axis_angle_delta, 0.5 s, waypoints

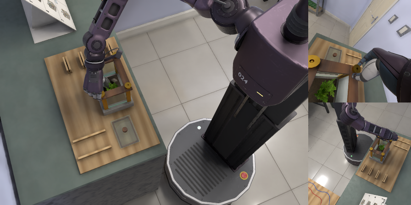R 400 -363 1039, 0 0 -100, 70 71 0, 15, tips 12 19 105, 12 56 106, 6 37 59, -8 34 52, -18 34 48. Base. Camera 592 127 2066, -28 -31 -91, -77 64 2

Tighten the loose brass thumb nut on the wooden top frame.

position: 0.0 0.0 0.0; gripper: 0.6; thumb: -1.5 0.7 0.0; index: 1.5 -0.6 0.0; middle: 0.0 0.0 0.0; ring: 0.0 0.0 0.0; little: 0.0 0.0 0.0
base: 0.0 0.0 0.0
